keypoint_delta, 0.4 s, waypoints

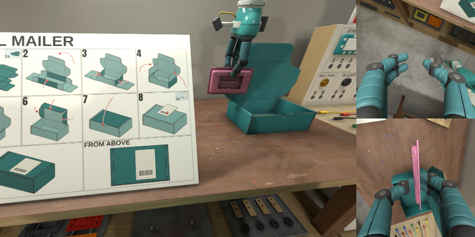R 166 53 415, -1 98 19, 1 -19 98, 4, tips 0 -9 145, 12 12 147, -12 12 146. L -364 13 -87, -16 98 15, 89 8 44, 28, tips 0 23 145, 12 -22 147, -12 -22 147. Base. Head -46 27. Camera 1073, 0 45 89, 100 0 0

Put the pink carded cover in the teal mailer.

R608508499497495530492493520t500527484i500477489m500480490 L500500500504500501496500497t500500500i500500500m500500500
